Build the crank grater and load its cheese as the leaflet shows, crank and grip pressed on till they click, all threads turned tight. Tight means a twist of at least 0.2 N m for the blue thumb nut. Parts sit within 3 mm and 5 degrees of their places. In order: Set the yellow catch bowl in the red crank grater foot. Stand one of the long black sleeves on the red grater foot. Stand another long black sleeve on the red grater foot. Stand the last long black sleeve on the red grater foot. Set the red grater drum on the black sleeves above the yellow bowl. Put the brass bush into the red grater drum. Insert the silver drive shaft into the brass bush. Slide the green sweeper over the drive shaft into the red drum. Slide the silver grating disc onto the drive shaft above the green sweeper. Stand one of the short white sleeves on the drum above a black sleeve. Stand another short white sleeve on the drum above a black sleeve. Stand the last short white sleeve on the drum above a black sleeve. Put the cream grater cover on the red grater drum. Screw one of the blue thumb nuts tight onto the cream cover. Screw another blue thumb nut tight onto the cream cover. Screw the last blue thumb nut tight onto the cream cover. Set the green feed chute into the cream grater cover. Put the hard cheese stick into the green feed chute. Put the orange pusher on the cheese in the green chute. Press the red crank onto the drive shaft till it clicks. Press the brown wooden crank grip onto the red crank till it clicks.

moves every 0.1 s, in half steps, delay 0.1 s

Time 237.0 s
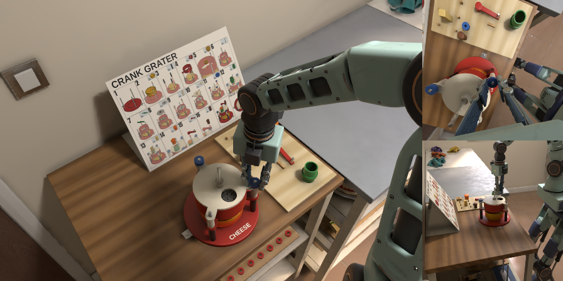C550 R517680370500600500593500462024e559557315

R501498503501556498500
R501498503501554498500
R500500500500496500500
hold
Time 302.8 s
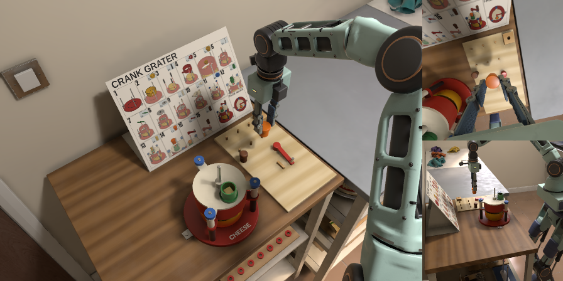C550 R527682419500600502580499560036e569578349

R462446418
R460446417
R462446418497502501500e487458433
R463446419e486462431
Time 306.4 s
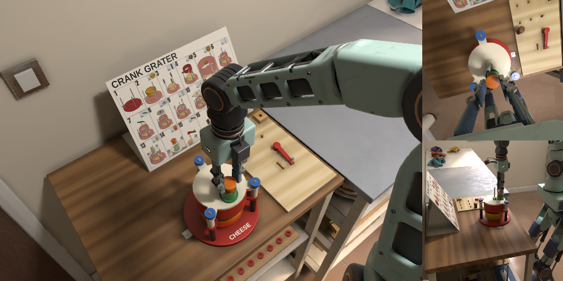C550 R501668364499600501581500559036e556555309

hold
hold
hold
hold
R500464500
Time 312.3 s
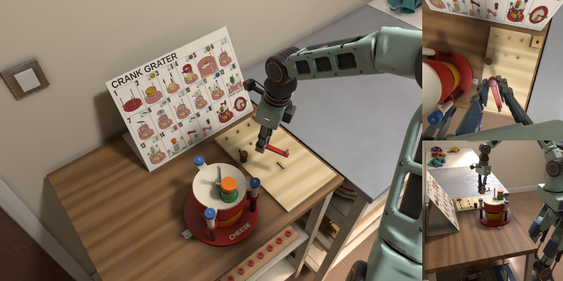C550 R525687406490599507543498590023e577573341

R464458458499462497500
R465456456499462497500
R464458458500462496500e495488481
R464458458500464496500
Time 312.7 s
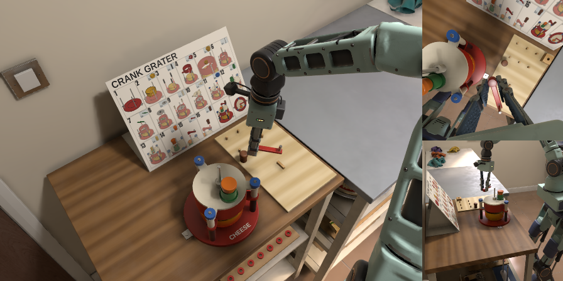C550 R518678398491599505519497598023e576568335

R464458458498462495500
R464458458498462495500
R462458457500462496500
R464456458499462497500
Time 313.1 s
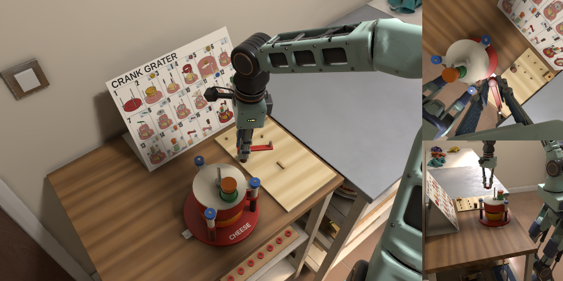C550 R511669388494600503491497600023e574566331

R466458459499464497500
R465458461500462496500
R465460461500464496500e493496497
R469468465498464495500
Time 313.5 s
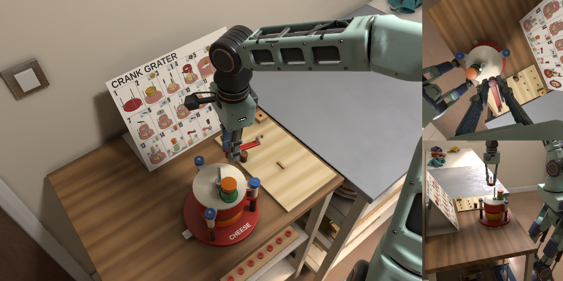C550 R502659378497600502459497591023e571563327

R476476470497466497500
R478486475499476497500
R485496480501488498500
R490504489
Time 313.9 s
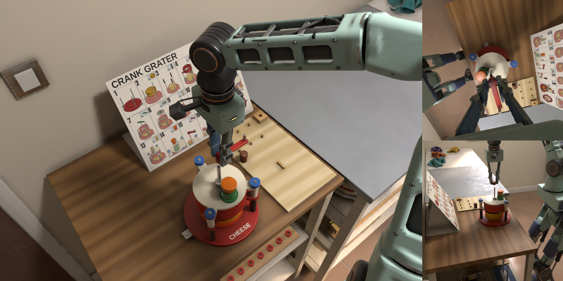C550 R496654372500600501441499581023e570563327

R495508496
R500508500
hold
hold
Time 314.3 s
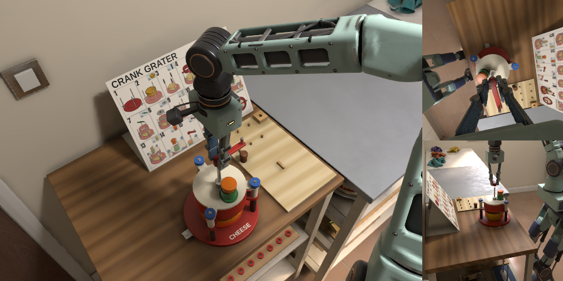C550 R495656371500600501441499581023e569563327

hold
R500508500498500499500
R500518500496502498500
R502518501
R500510500
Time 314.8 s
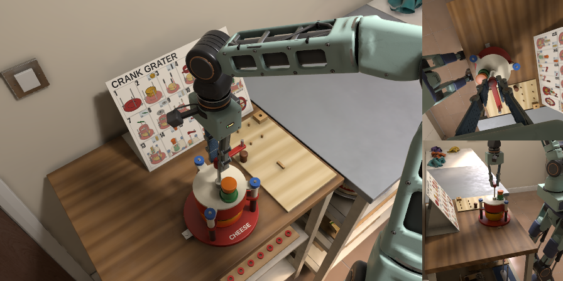C550 R496658371500600499441501581023e569564329

R500508500
R500508500
R500506500
hold
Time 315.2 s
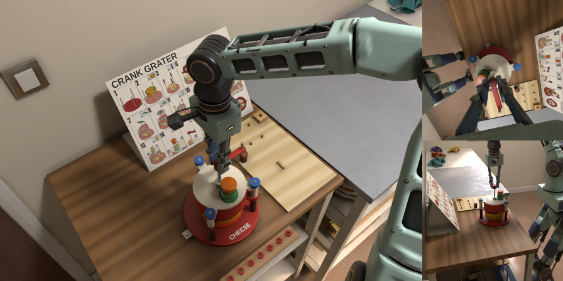C550 R496660371500600499441501581023e568564330

hold
R500508500
R500516500
R500518500
R500514500
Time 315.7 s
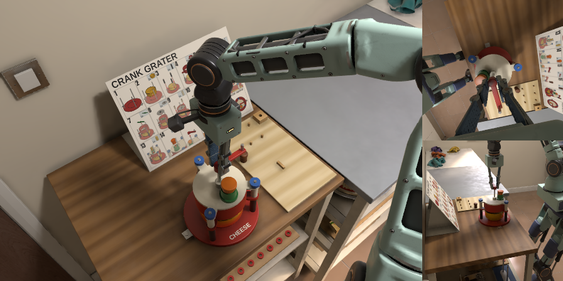C550 R496661371500600499442501581023e568564331

hold
R503514499
hold
hold
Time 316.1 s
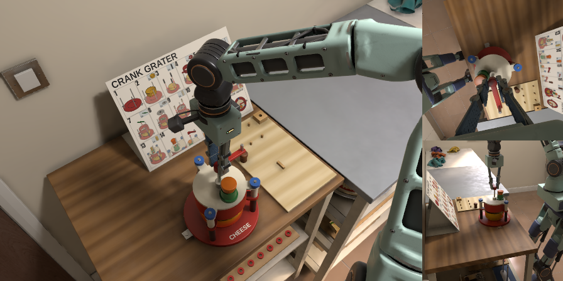C550 R495662371500600500441500581023e568564331

R500508500
R500502500499500497510
R500500500
hold
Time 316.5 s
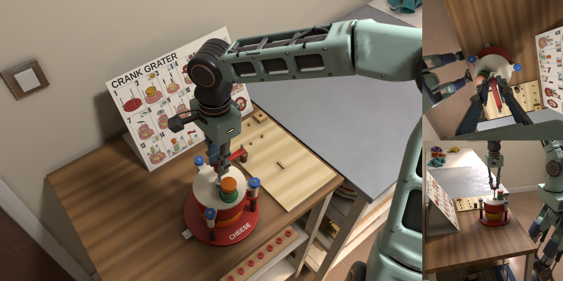C550 R496662371501600499442501581024e568564331

hold
R500498500
R500488500
R501478498
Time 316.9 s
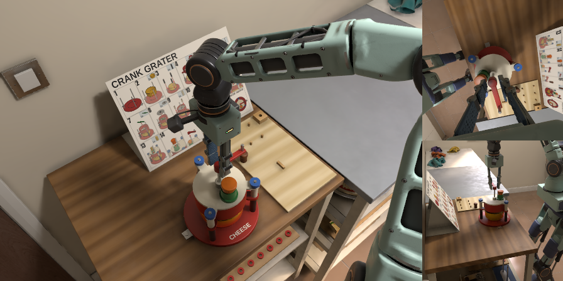C550 R495661371501600499441501581033e568564331

R501478498
R498482499
R499490502
hold
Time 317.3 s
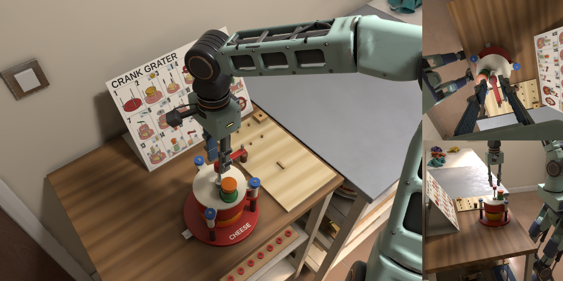C550 R495657371501600500441501581033e568563329

hold
R500502500500500500467
hold
hold
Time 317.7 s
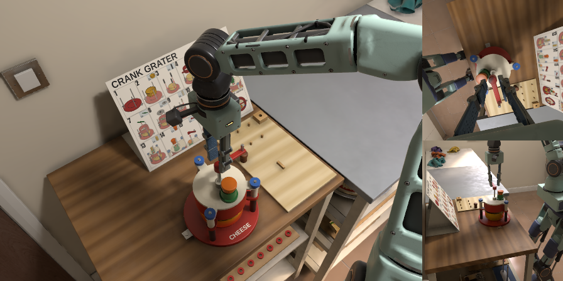C550 R495657371501600499441501581032e568563329

hold
hold
hold
hold
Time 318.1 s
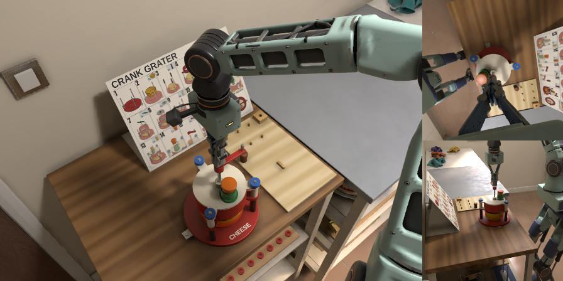C550 R495657371501600499441501581000e568563329

hold
R500506500
R500514500
R501518498
R501516498
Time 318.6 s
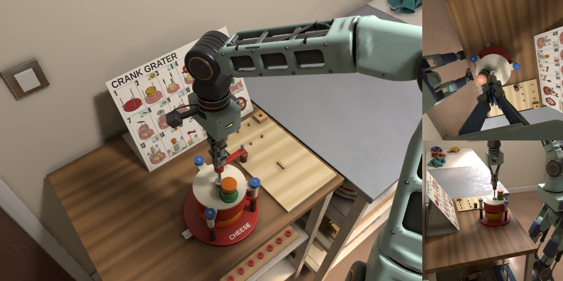C550 R496658371501600499441501581000e568564329

R501518498
R500522500
R503522499
R503522499
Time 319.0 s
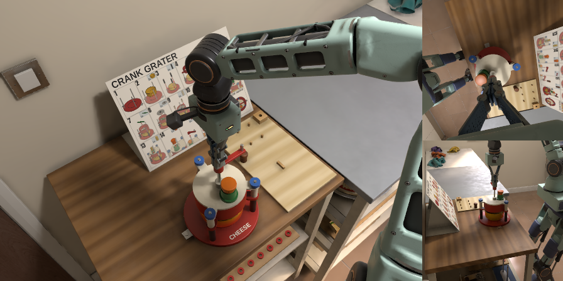C550 R495659371500600500441500581000e568563329

hold
hold
R503510499
R503500499498500499510
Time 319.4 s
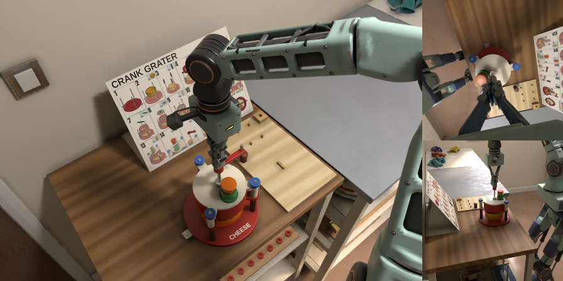C550 R495659371500600501442500581000e568563329

R500490500
R500482500e506500502
R500482500e506500502
R500490500e502500501
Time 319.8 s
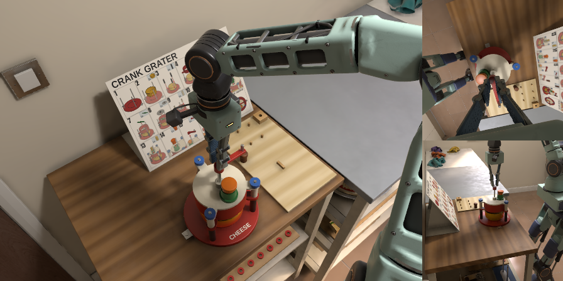C550 R495657371501600500442500581016e568563329

Re498500499
hold
hold
R506498516500512500520
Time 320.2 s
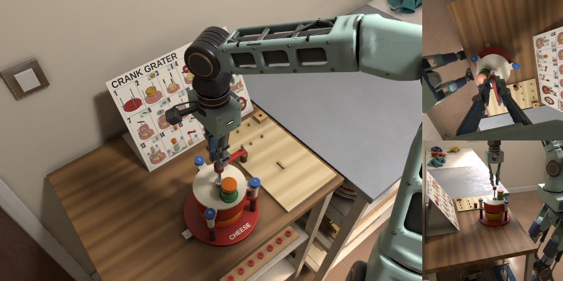C550 R495656371501600500442501581016e569563329

R512498532500524500500
R517500540500532500500
R520502544500536500500
R519500546502536501500
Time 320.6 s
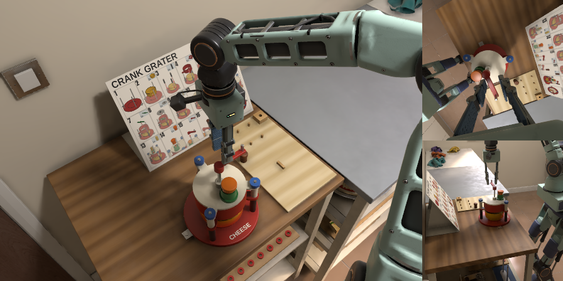C550 R498656378501600499458501591036e568564329

R519500546502536501500
R518500545500536500500
R519500546500538500500
R519500546502538501500
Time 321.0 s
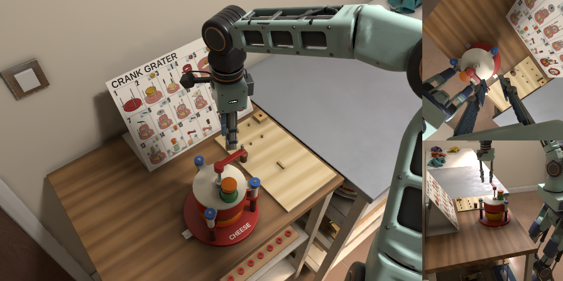C550 R503655388500600499485501599036e568565332

R518500543503536499500
R518500545503536499500
R519500547502536501500
R519500546500536500500
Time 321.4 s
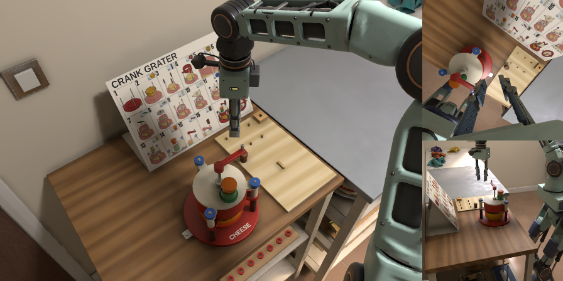C550 R506655396500600500509500600036e566567335

R520500544500536500500
R517504540502536501500e500512520
R516510538503536499500e500514520
R515520537503532499500
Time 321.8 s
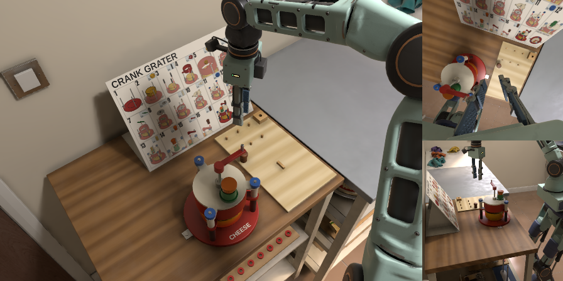C550 R511656407499600500539500592036e566569339

R512536533502528501500
R509564524500516500500
R508590512
R502606505
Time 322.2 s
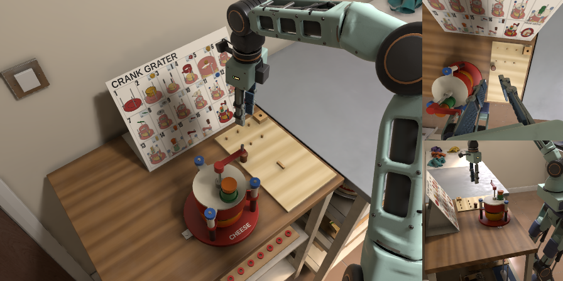C550 R513666413499600500554500584036e566573345

R502608501502500501500
R500604500e503532534
R500592500e501534533
R501570498e499526523
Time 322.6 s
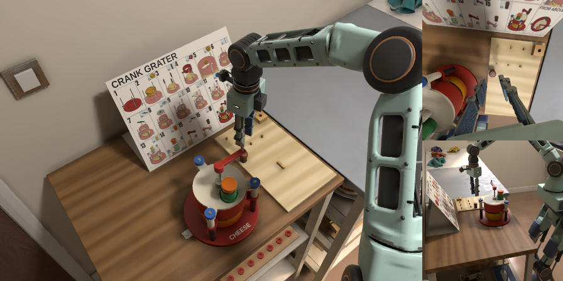C550 R513689413499600500554500584036e566580352

R501546498e498518514
R500526500e499510508
R500516500e498506506
Re499502502
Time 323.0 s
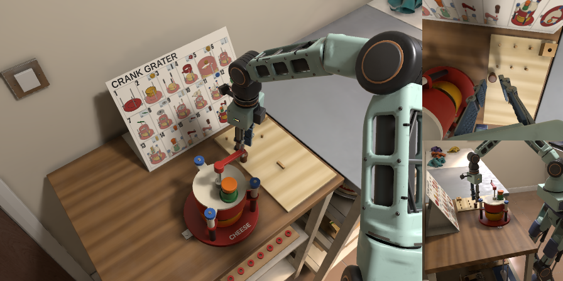C550 R514699413499600501554500584036e565585356

hold
hold
hold
R500520500
R500538500
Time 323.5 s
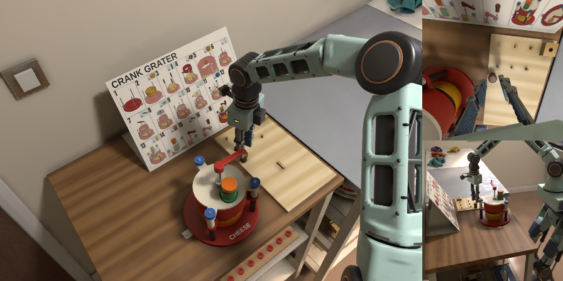C550 R514699413499600501554500584036e565585356

R500538500
R500528500
R500518500
R500512500
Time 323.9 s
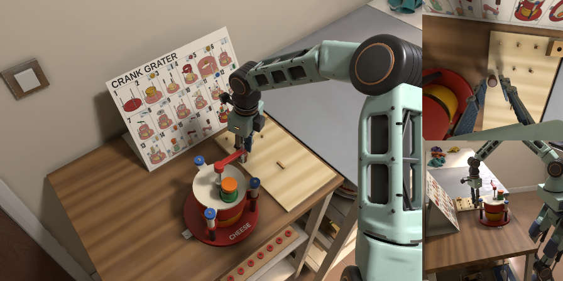C550 R514706413499600501554500584036e564588359

hold
hold
R500500500500500500479
hold
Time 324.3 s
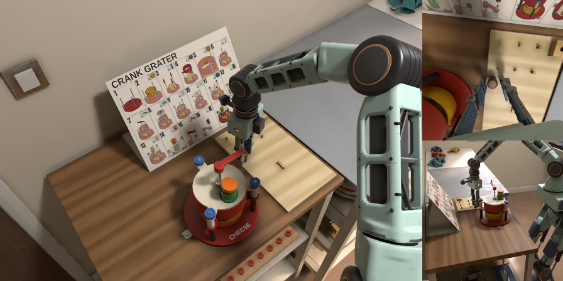C550 R514708413499600501554500584036e564589359

hold
hold
hold
hold
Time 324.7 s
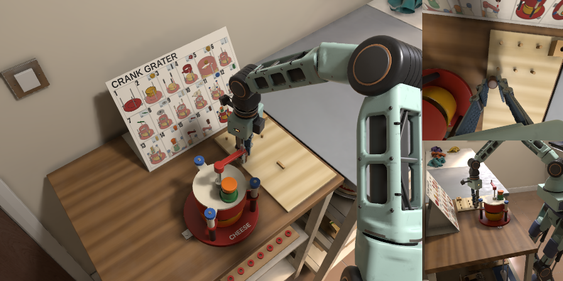C550 R514708413499600501554500584024e564589359

hold
hold
R498466499
R498430499
R500406500e512462468
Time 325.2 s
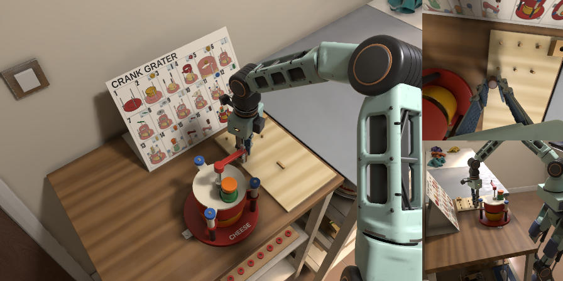C550 R514707413499600501554500584024e564588358

R502400501e512464468
R502400501e506464466
R498400495e503466464
R495400481e501462457
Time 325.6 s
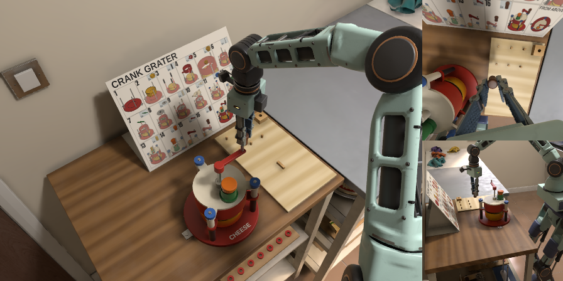C550 R514684413499600501554499584024e566579351

R496408463e500456450
R495418446e500452441
R493426431498502499500
R492432427
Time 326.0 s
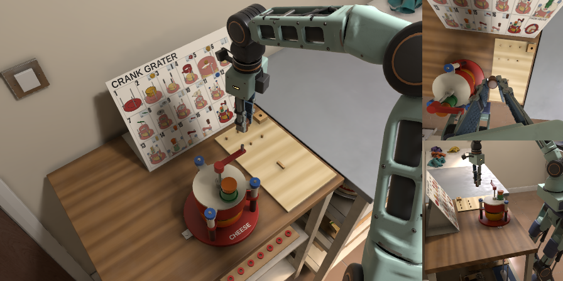C550 R513666408499600502554499584024e566569339

R491434424498502499500
R492440427
R493448431498502499500
R494466447
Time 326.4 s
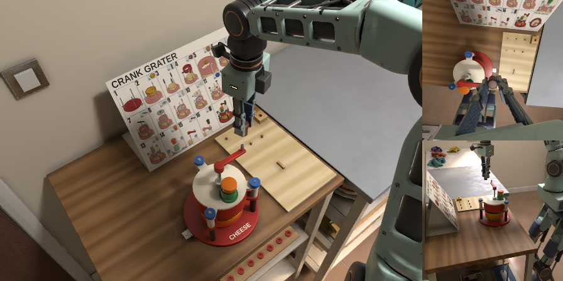C550 R511651392499600502555499584024e564559321

R495486465
R498502484
R499508493
hold
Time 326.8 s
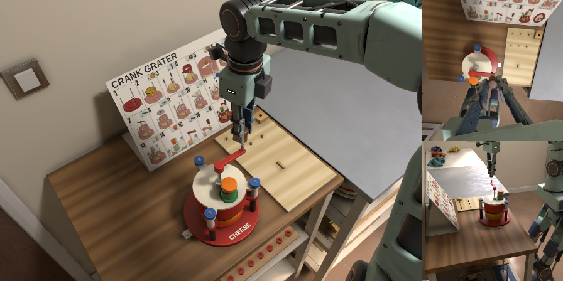C550 R510645381500600501555499583024e561556312

hold
hold
R500510500
R500520500
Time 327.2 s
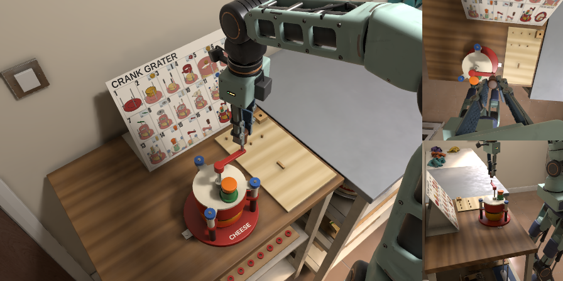C550 R510646381500600501555499583024e561556312

R500518500
R500512500
R500512500
R500512500
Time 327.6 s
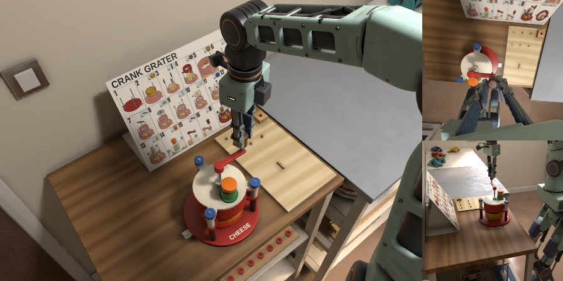C550 R510650381500600501555499583024e562556313

R501508498500500500500
R499508497
hold
hold
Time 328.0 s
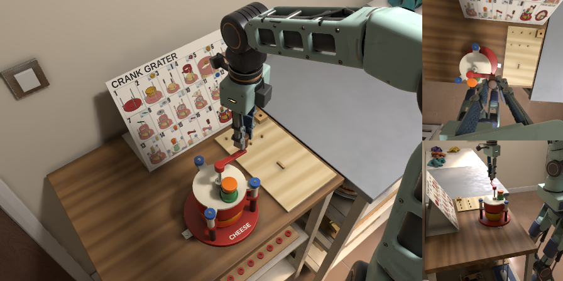C550 R510650381500600502556498583024e561556313

R496502498
R496500500
hold
R498500499
R499500497
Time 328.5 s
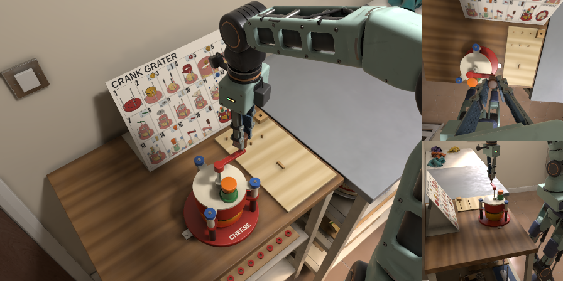C550 R510650381500600501555499583024e562556314

hold
R501500498
hold
R501500498
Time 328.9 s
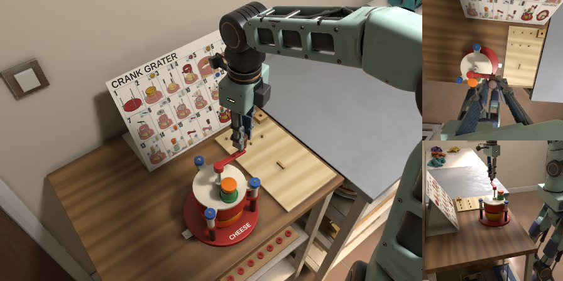C550 R510650381500600501555499583024e561556313

R503500499
hold
R502500501e507502505
hold
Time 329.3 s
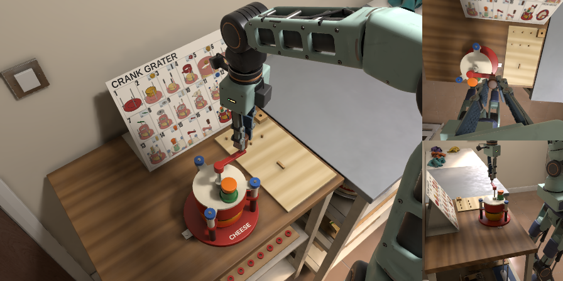C550 R510650381500600501555499583024e561556313

R501500503
hold
R499500502
R499500502
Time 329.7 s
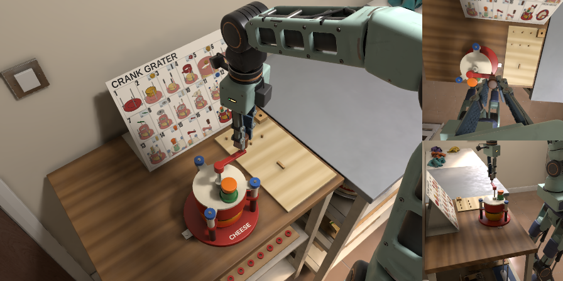C550 R510650381500600501555499583024e562556314

R497500501
R498504499
R501506498
hold
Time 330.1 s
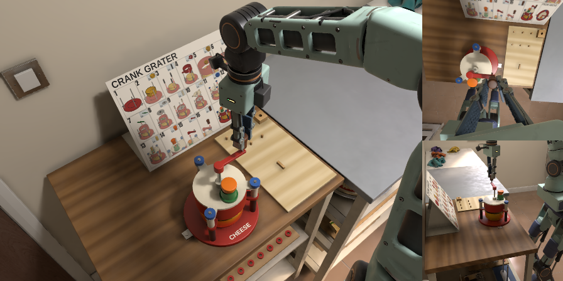C550 R510651381500600501555499583024e562557314

R500502500
hold
hold
R500512500
R501524498
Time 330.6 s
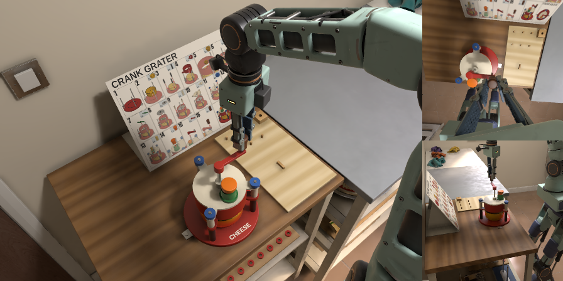C550 R510651381500600501555499583024e562557314

R499524497
R497518497
R493514495
R492518494
